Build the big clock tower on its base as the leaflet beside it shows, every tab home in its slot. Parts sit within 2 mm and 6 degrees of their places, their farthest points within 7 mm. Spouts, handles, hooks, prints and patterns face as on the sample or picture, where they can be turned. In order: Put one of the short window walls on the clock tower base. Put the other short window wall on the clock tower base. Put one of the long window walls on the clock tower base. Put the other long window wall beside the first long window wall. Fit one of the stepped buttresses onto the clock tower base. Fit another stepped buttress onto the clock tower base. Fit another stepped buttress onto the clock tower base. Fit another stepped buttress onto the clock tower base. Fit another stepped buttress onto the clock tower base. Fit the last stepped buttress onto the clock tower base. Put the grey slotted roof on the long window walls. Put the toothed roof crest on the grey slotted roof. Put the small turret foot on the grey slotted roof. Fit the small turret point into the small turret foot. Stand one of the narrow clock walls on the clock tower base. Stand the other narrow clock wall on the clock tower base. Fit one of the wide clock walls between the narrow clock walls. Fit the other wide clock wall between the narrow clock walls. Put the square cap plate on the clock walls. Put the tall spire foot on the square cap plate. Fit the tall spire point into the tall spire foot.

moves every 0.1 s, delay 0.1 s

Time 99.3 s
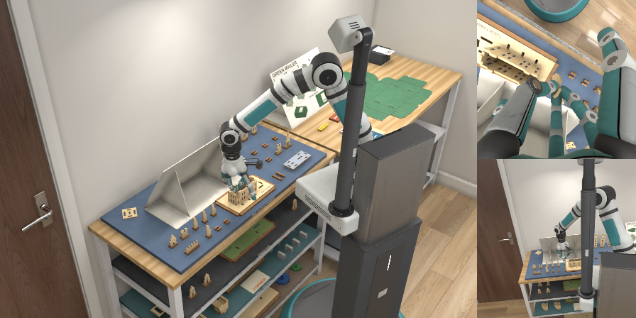C536 R492829654509600502410509457003t500491646i589471645m506508647r494508647l410470645e568705652

hold
R502498503500506500500
R502496507501512501500
R502496509501516501500
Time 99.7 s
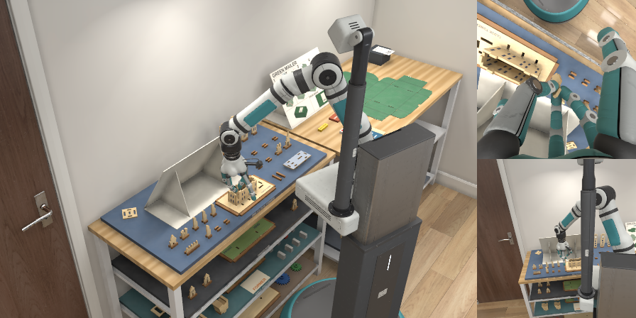C536 R492829654509600502409509460003t500491646i589471645m506508647r494508647l410470645e568705652

R503496510501517500500
R502496511501518500500
R502496511501518500500
R502496511501518500500
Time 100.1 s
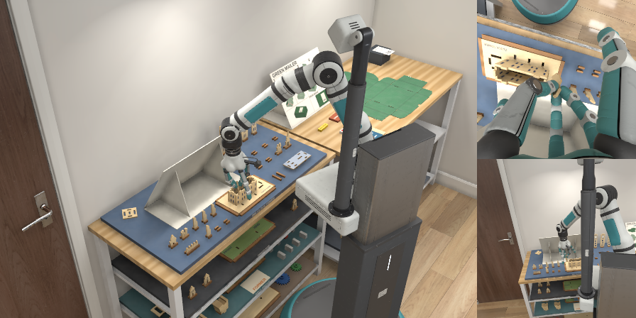C536 R492828659509600501402509485003t500491646i589471645m506508647r494508647l410470645e569705654

R501496511501518500500
R501497511501518500500
R501497511501518500500
R500497511501518500500
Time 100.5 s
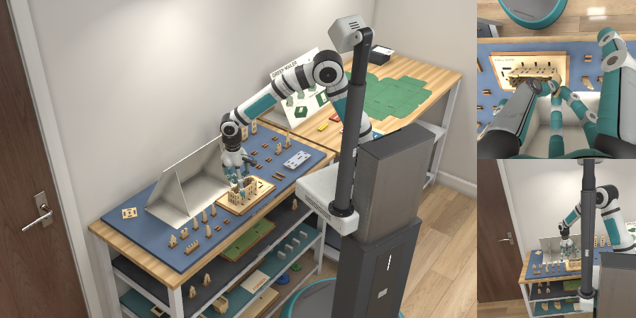C536 R493827664509600500401509513003t500491646i589471645m506508647r494508647l410470645e570705655

R500497511501518500500t500514491m492492494r511486489
R500498511501518500500
R500499511501518500500
R500499511501518500500
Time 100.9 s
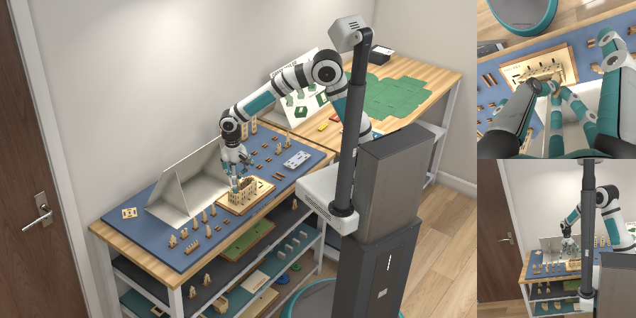C536 R492826669509600499409509540003t500492646i589471645m506508647r494508647l410470645e569705657

R500499511501518500500
R500499511502518500500
R499500511502518499500
R499500511501518499500
